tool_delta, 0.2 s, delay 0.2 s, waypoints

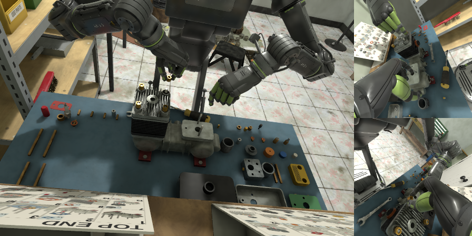R 52 417 523, 3 100 1, 96 -3 27, 1, tips 16 36 124, 16 59 125, 6 45 63, -10 43 56, -22 41 51. L 233 480 518, 0 100 0, 95 0 30, 39, tips 15 -10 124, 15 -84 125, 7 -43 74, -10 -40 66, -21 -39 60. Base. Camera 662, 13 74 66, 98 -18 0

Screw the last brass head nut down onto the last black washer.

R475493495500500464499t501514495i502487495m500500500r500500500l501499500 L500500500501499500499t500501501i500500500m500500499r500500499l500500499 B500500500
